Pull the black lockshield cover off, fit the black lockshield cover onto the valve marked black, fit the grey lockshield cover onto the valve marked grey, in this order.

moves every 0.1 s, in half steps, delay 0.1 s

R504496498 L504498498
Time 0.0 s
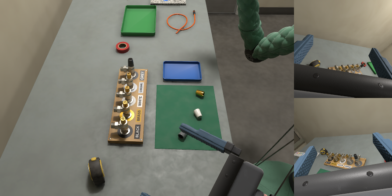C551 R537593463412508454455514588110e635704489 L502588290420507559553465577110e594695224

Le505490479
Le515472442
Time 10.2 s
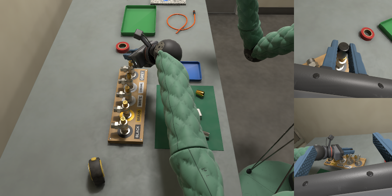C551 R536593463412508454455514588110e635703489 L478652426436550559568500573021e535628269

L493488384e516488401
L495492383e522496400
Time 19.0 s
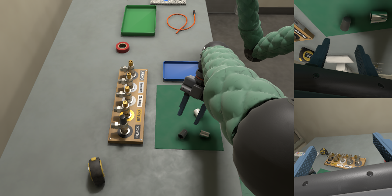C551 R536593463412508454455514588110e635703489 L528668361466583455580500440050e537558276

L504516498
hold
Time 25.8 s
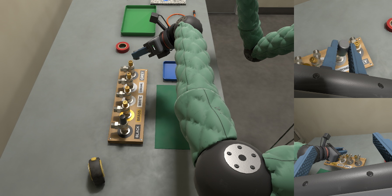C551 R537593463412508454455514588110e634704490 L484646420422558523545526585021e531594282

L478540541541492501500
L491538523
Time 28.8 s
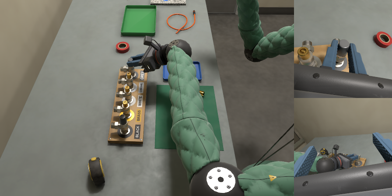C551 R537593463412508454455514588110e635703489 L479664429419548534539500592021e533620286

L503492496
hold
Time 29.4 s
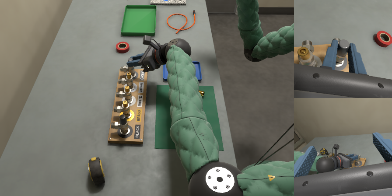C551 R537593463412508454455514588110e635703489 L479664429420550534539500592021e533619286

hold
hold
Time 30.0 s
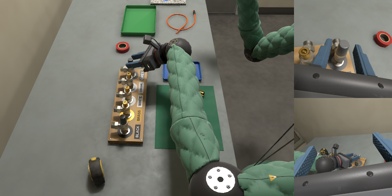C551 R536593463412508454455514588110e635703489 L479663429420549534539500592042e532619286

L538458482e497482490
L543444480500500500540e497478490
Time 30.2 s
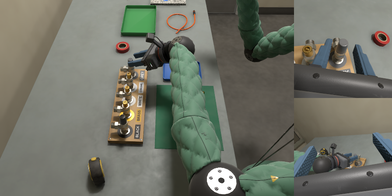C551 R537593463412508454455514588110e635703489 L482659428420549534539500592042e532617284

L546430480500500500540e496468488
L546418480500500500540e496460488
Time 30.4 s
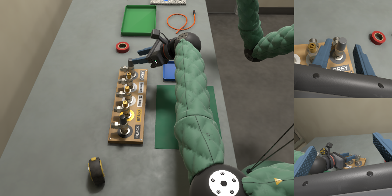C551 R537593463412508454455514588110e635703489 L487654426420549534539500592044e532614282

L543412480500500500535e497458490
L540416481e498460492
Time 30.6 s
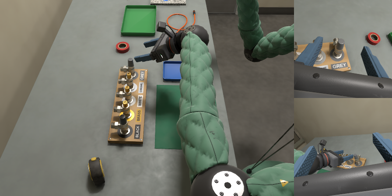C551 R537593463412508454455514588110e635704489 L491645424420549534539500592087e531609280

L533430485e499468498
L522456491e499482498
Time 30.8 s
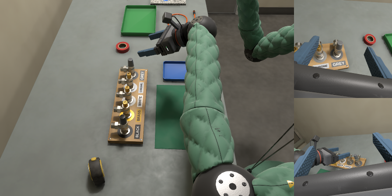C551 R537593463412508454455514588110e635703489 L495637422420549534539500592090e531605278

L511478494e499490503
Re496504502
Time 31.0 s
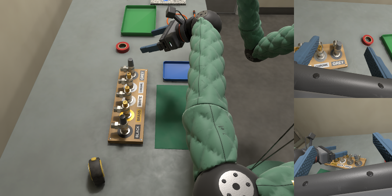C551 R537593463412508454455514588110e635703489 L497633422420549534539500592090e531602278

hold
hold
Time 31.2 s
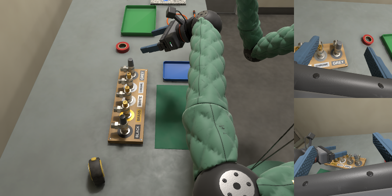C551 R536593463412508454455514588110e634704490 L497633422420550534539500592090e531601277

hold
hold
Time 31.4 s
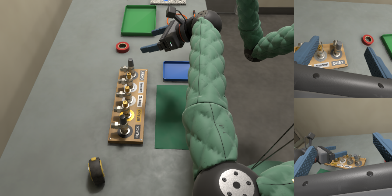C551 R537593463412508454455514588110e635703489 L497634422420550534539500592090e531601277

hold
hold
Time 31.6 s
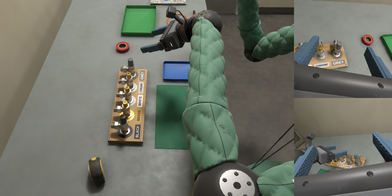C551 R537593463412508454455514588110e635703489 L497633422420549534539500592090e531601277

hold
hold
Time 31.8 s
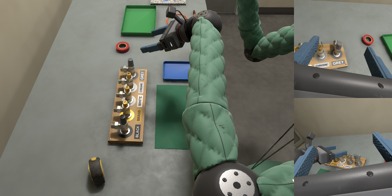C551 R537593463412508454455514588110e635703489 L497634422420549534539500592090e531601277

hold
hold
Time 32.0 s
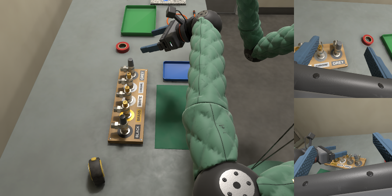C551 R537593463412508454455514588110e635703489 L497633422420549534539500592090e531601277

hold
hold
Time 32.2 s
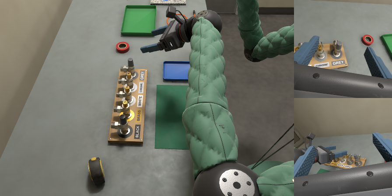C551 R537593463412508454455514588110e635703489 L497633422420549534539500592090e531601277

done
